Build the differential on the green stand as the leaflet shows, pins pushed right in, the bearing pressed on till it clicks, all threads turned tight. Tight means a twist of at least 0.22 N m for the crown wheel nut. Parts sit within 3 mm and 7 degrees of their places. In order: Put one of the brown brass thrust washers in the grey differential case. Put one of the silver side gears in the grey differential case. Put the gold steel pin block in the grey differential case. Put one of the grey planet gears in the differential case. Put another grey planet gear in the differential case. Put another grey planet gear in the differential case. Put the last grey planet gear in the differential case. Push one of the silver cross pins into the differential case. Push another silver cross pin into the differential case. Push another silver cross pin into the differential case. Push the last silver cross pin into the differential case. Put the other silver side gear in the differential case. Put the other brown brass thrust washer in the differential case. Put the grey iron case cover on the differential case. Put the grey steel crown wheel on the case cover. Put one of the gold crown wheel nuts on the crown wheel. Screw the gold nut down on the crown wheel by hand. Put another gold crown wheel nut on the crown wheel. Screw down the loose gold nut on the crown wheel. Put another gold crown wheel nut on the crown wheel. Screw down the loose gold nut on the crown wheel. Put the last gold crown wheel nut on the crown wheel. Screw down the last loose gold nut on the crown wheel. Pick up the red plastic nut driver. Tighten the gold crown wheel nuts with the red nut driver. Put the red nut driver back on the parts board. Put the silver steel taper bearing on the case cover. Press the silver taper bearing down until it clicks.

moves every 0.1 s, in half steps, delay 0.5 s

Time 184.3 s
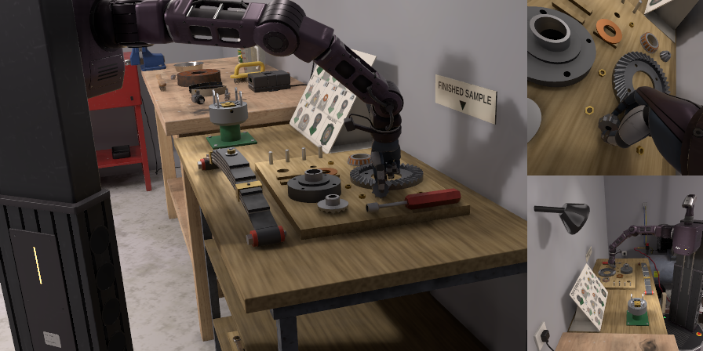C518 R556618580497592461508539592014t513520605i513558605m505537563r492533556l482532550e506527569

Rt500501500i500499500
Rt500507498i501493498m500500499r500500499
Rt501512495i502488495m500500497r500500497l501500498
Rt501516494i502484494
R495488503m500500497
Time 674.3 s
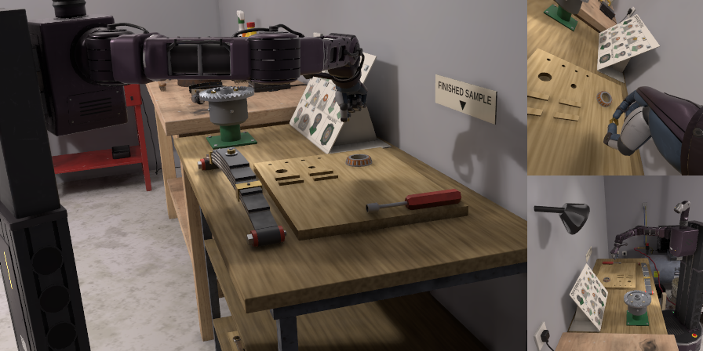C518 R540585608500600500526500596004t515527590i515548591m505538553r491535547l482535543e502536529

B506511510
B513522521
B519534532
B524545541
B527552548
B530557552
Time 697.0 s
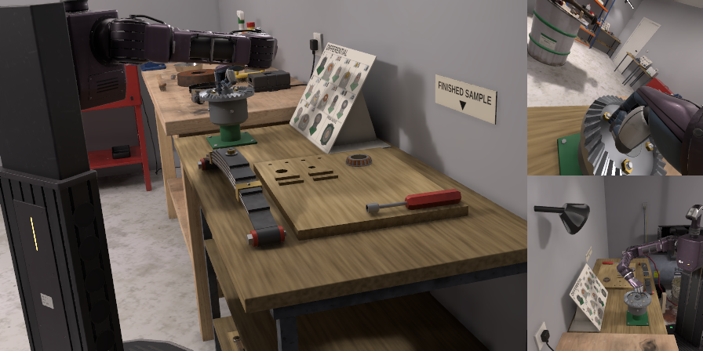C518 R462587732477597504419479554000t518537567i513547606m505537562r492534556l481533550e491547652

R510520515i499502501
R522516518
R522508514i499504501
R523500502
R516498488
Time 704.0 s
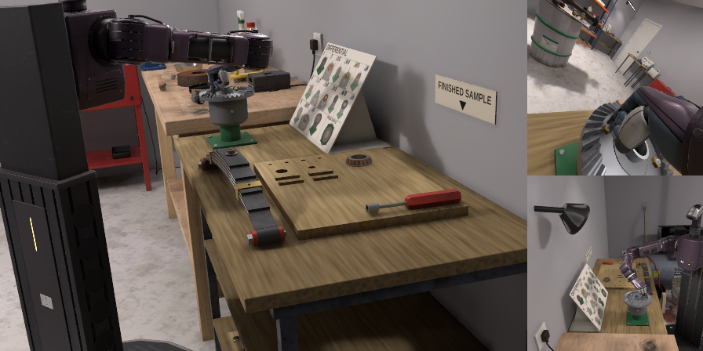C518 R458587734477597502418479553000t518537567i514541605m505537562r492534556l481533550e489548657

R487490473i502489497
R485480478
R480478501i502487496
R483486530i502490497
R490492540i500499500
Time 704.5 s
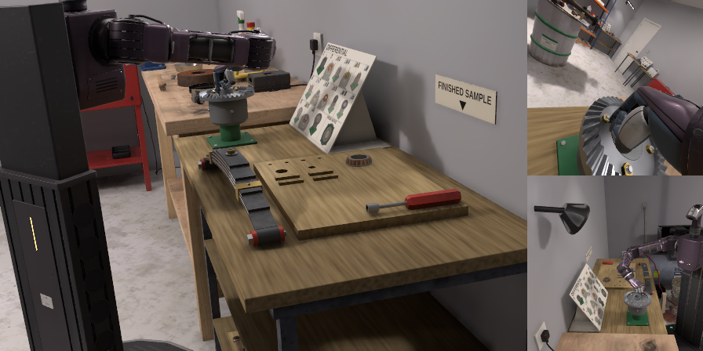C518 R461587732477597503418479553000t518537567i513549607m505537562r492534556l481533550e491548653

Ri499503501
hold
hold
hold
hold
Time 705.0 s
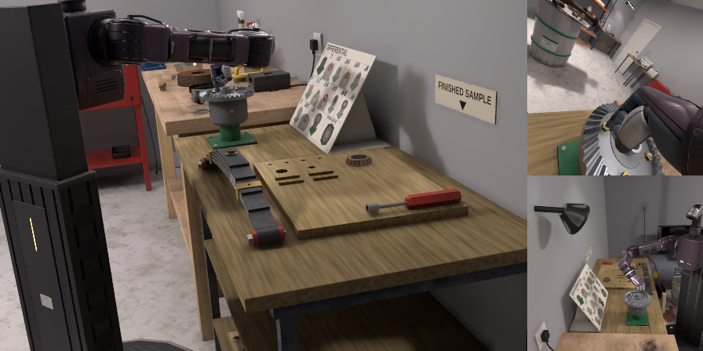C518 R459583734477597503418479553000t518537567i515537603m505537562r492534556l481533550e489547658

hold
hold
hold
R489500492
R483502484
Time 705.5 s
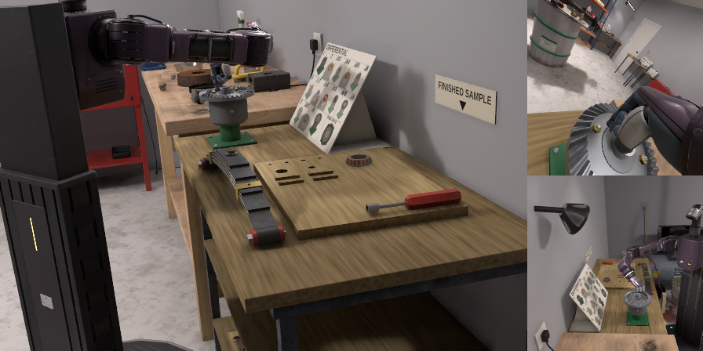C518 R459583735477597502418479553000t518537567i515538604m505537562r492534556l481533550e489547658

R482504480e509498482
R483506484e507498483
R490514494
R499522503
R507516510
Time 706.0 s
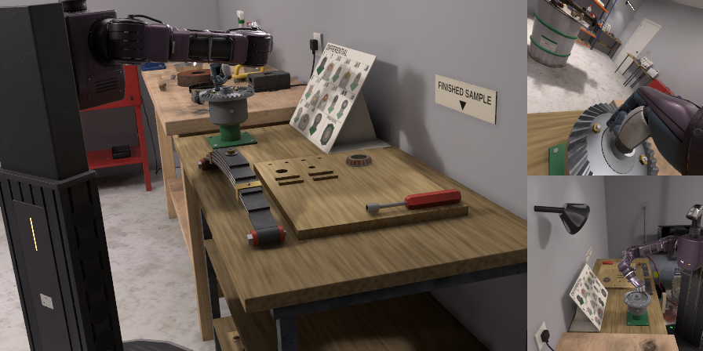C518 R458583735477597502418479553000t518537567i515538604m505537562r492534556l481533550e489547658

R512506512
R519500507i500502501
R522498500
R520498490
R511500481i500497499
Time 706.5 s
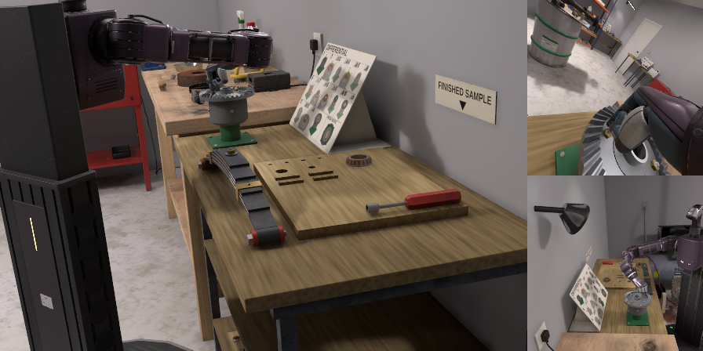C518 R456587732477597502418479553000t518537567i515539604m505537562r492534556l481533550e490548656

R498500477
R488496475i501496499
R482488476
R478480477i501495498
R464480495
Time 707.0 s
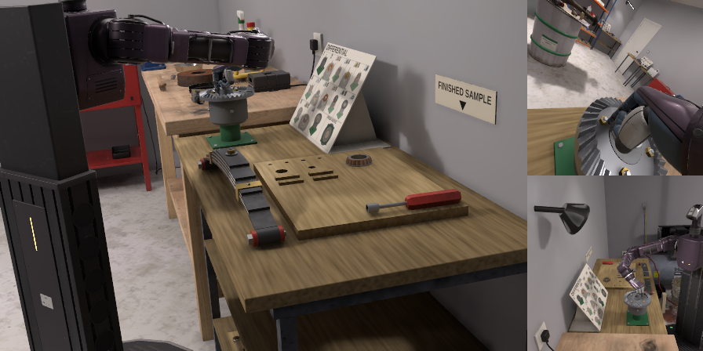C518 R461587733477597502418479553000t518537567i514543605m505537562r492534556l481533550e490548655

R463492520i500501500
R475510526e491498522
R494520516
R509516509
R514506506
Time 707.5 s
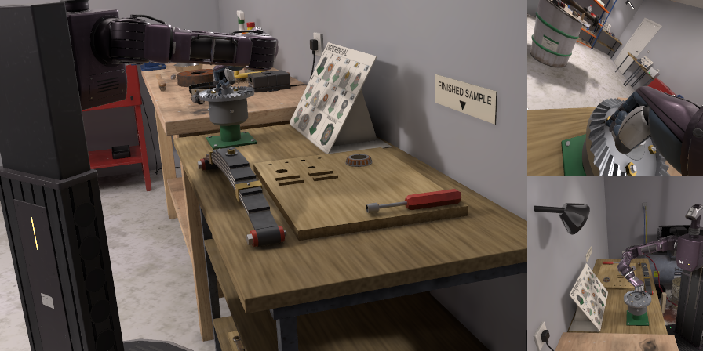C518 R460584728477597503418479553000t518537567i515538604m505537562r492534556l481533550e491547652

R519500507i499503501
R521500501i499502501
R516500492
R511498481
R499498476i500496499
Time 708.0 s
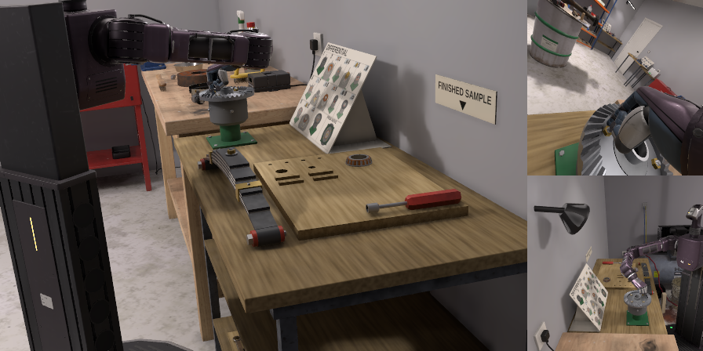C518 R457587733477597502418479553000t518537567i515541605m505537562r492534556l481533550e489548656

R490496474i501494498
R482488477i501492498
R480480481i501491497
R475476503i502489497
R482484531i502489497
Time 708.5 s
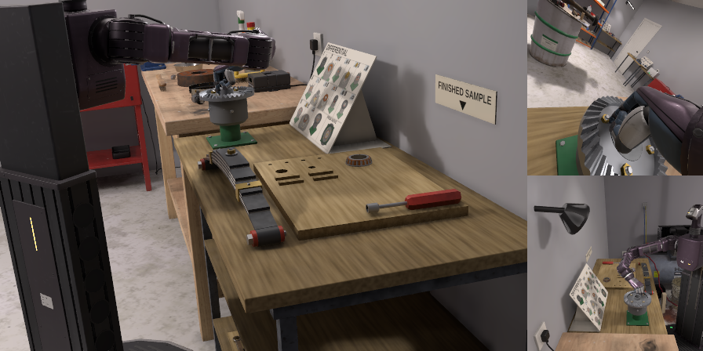C518 R462587732477597503418479553000t518537567i513548607m505537562r492534556l481533550e490548654

R492492539
Ri500501500
hold
Ri500501500
Ri500501501
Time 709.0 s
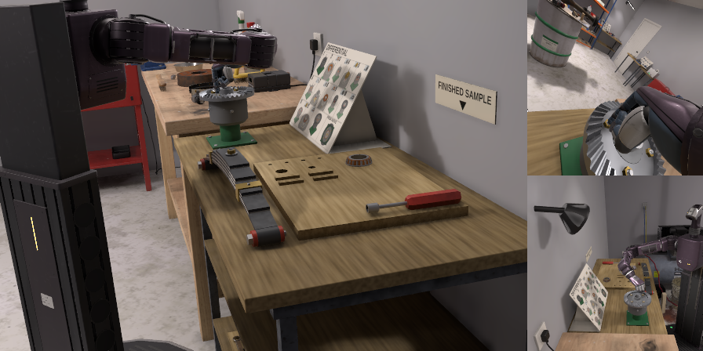C518 R460584730477597503418479553000t518537567i514542605m505537562r492534556l481533550e491547653

Ri500501500
R496500502
R496500502i499502501
Ri499500500
hold
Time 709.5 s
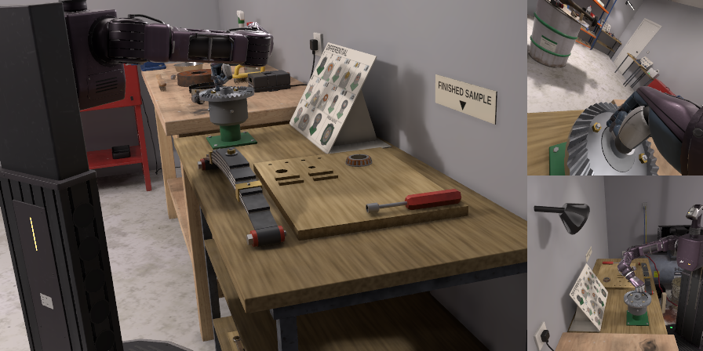C518 R459583735477597502418479553000t518537567i515538604m505537562r492534556l481533550e489547658

Ri500501500
Ri500501500
hold
hold
Ri500500501
hold
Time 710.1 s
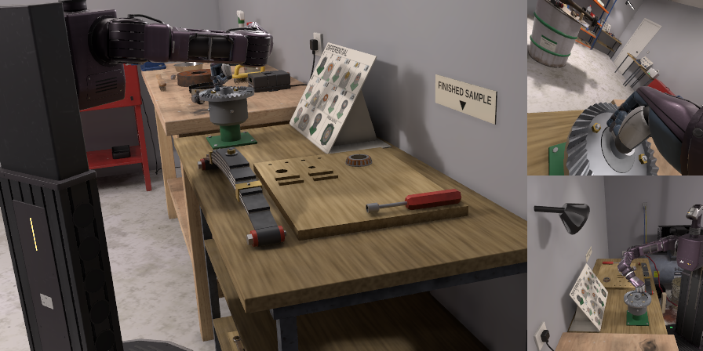C518 R459583735477597502418479553000t518537567i515540604m505537562r492534556l481533550e489547659

hold
R489500492
R481502484
R480504481500502500500
R481504483e509496482
R489512492
R498520501
R506516508
R514506511
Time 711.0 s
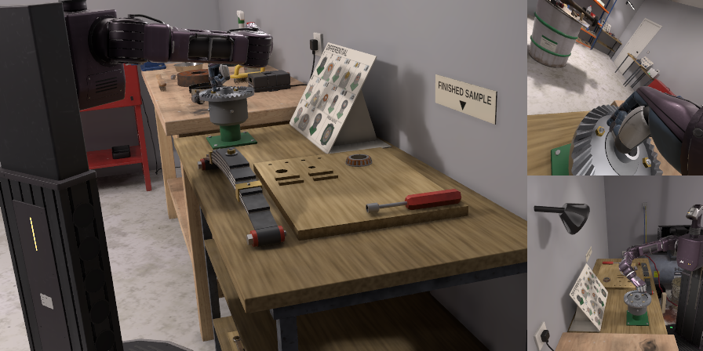C518 R457583733477597502418479553000t518537567i515540605m505537562r492534556l481533550e489547657

R520500508
R521500501i500499500
R517500490
R511498481
R500498478
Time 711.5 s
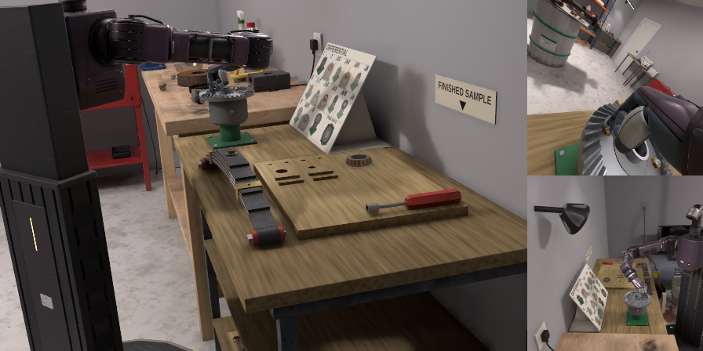C518 R457587733477597502418479554000t518537567i515540605m505537562r492534556l481533550e490548656

R490498474
R485494474i501492497
R481486478i502490497
R467486491i502488497
R462494509i501492497
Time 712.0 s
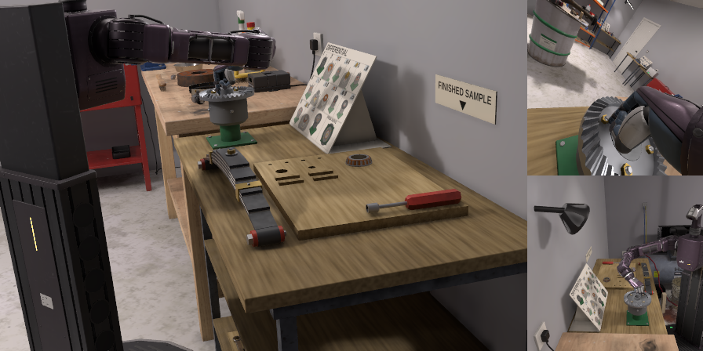C518 R462586732477597503419479554000t518537567i513546606m505537562r492534556l481533550e491548654

R475508521i500499500
R493520517i500503501
R505518511
R513504509
R519498507i500499500e498492510
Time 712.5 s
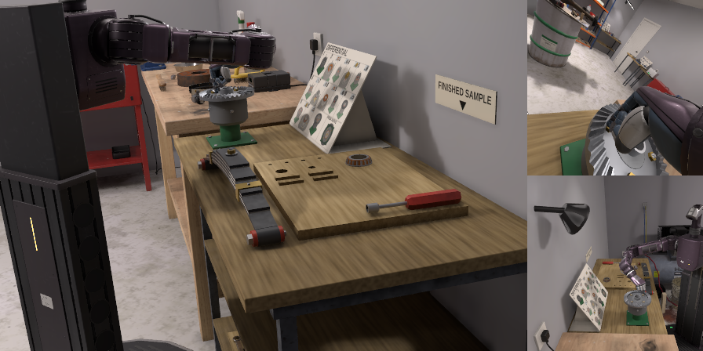C518 R457584729477597503418479554000t518537567i515537604m505537562r492534556l481533550e491547652

R521498501i500499500
R518500491
R511500481
R499500476i500496499
R489498472
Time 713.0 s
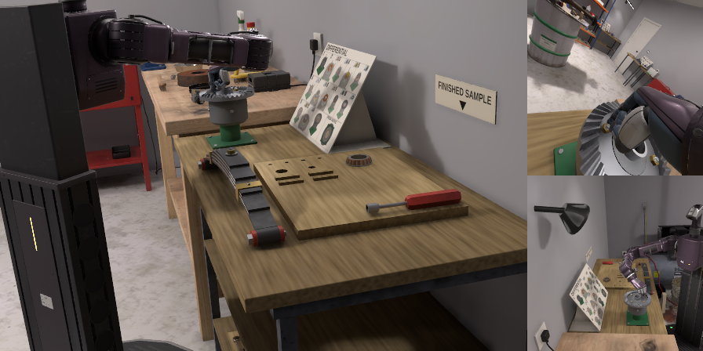C518 R458587734477597502418479554000t518537567i515542605m505537562r492534556l481533550e489548657

R483492475i501494498
R481484478i501491497
R477478502i502489497
R477478526i502486496
R488490535i501496499
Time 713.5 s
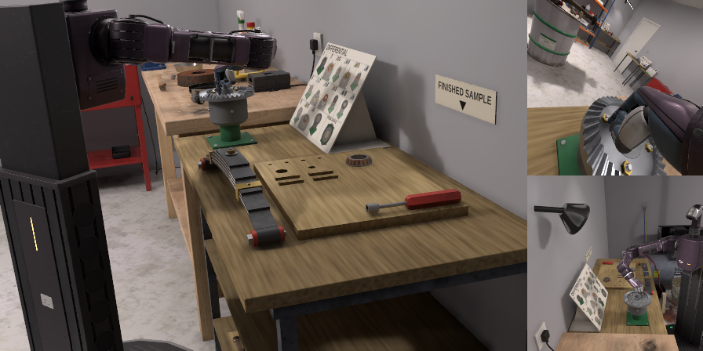C518 R462586732477597504419479554000t518537567i513546606m505537562r492534556l481533550e491548653

R498500523i500502501
Ri500502501
Ri500502501
hold
Ri499501500
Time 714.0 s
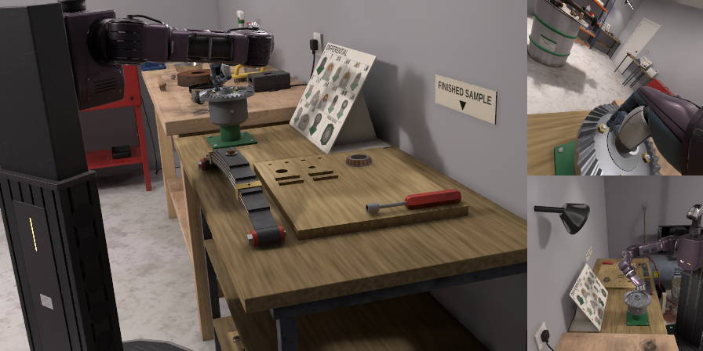C518 R458583734477597503418479554000t518537567i515537603m505537562r492534556l481533550e489546658

hold
hold
hold
hold
Ri500501501
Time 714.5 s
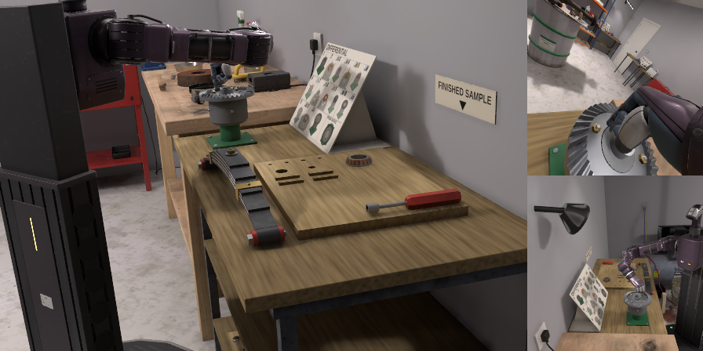C518 R459583735477597503418479554000t518537567i515539604m505537562r492534556l481533550e489546658

R495500498
R489502492
R483504484i500502501
R480504481
R481506483500498500500
R489514492
R499520503i500499500e498504501
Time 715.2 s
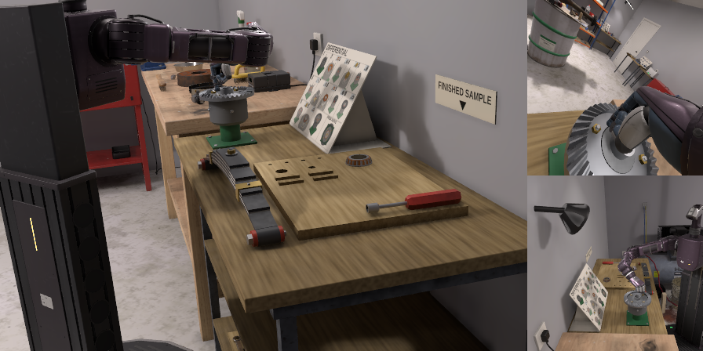C518 R458583735477597502418479554000t518537567i515539604m505537562r492534556l481533550e489547658

R507516510
R514506511
R517500507
R521498501
R517498490i500497499
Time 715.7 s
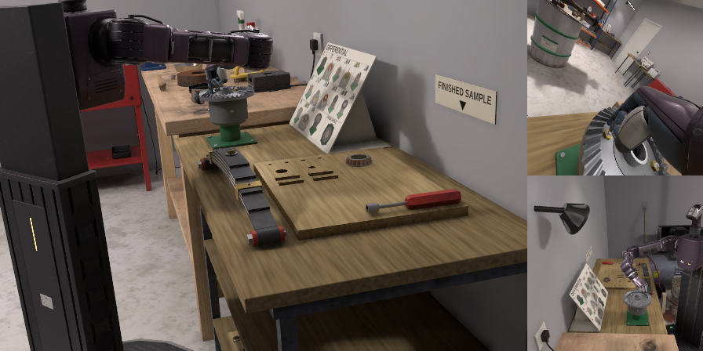C518 R456586732477597502418479553000t518537567i515541605m505537562r492534556l481533550e490548655

R511498481
R499500476i500496499
R491498473
R487490473i501491498
R485482478i502488497
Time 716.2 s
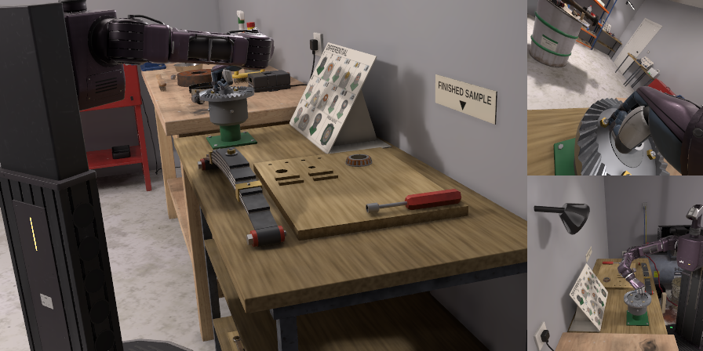C518 R460587733477597502418479553000t518537567i514545606m505537562r492534556l481533550e490548656

R488480508i502485496
R493486541i502487496
R492494544i500497499
Ri500502501
hold
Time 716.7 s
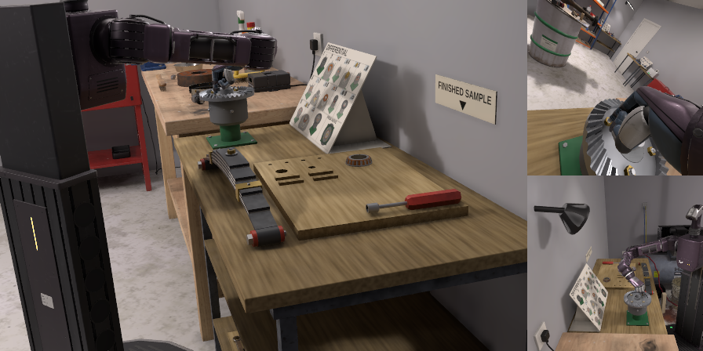C518 R460585730477597503418479553000t518537567i513552607m505537562r492534556l481533550e491548652

R497496495
hold
hold
hold
hold
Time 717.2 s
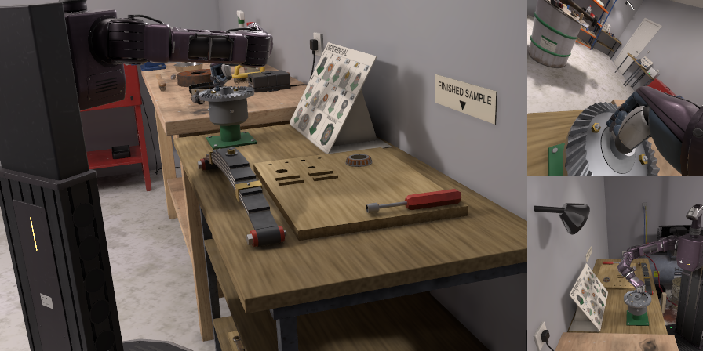C518 R459583736477597502418479553000t518537567i515539604m505537562r492534556l481533550e489547659

hold
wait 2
Rt500500502i499503501m500500501
Rt499499513i499510502m499501508
Rt497485532i501527504m499509527
Rt495462535i504540501m499533540l501500500
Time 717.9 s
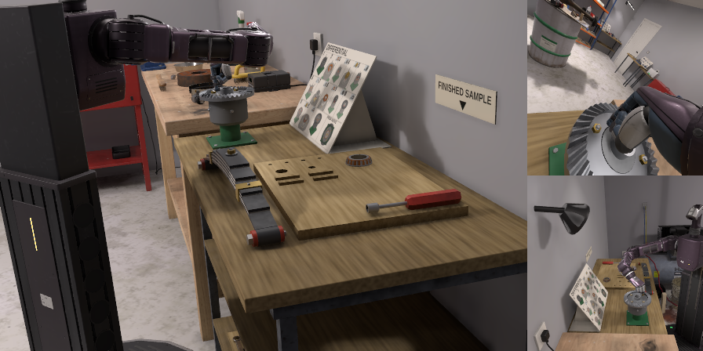C518 R459583735477597502418479553000t518537567i515540605m505537562r492534556l481533550e489547658

Rt496456524i505540498m501550534
Ri504523497m501545517
Rt499483498i503511497
Rt500493498i502505498m500510499
Ri501504499
Rm500501500
hold
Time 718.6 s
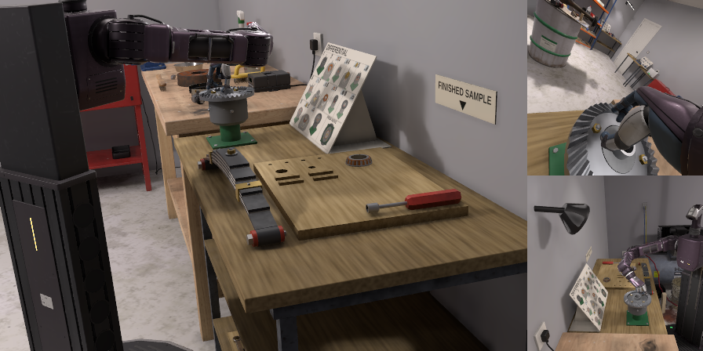C518 R459583735477597502418479553064t513501606i518582607m505573605r492534556l482533550e489547658

R500496496t500513501i500491501m500491500
R511488486499504498500t500516501i500486501m500488500
R524476471498508496500t500515501i500487501m500488500e519478466
R541468451495510494500t500512500i500490500m500488500
R555468434494512492500t500507500i500491500m500489500
